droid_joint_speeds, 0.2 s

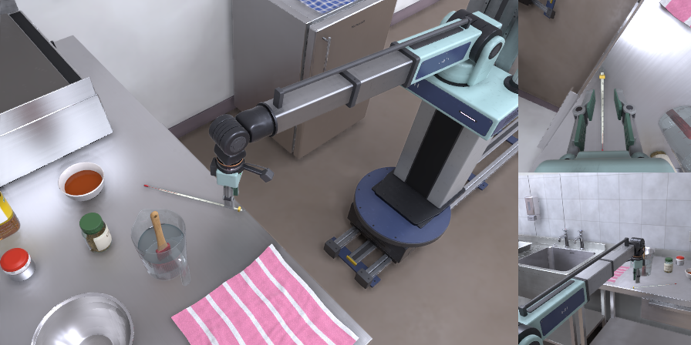R joints 5 94 186 223 0 -94 48, 913 -75 59, 0 0 -100, 80 60 0, 32. Torso joints 643. Base. Camera 1340 506 1011, -43 -48 -76, -77 64 3

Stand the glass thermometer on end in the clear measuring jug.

[0.03, -0.05, 0.003, 0.002, 0.01, 0.05, 0.04, 0.66, 0.000, 0.000, 0.000, 0.00]
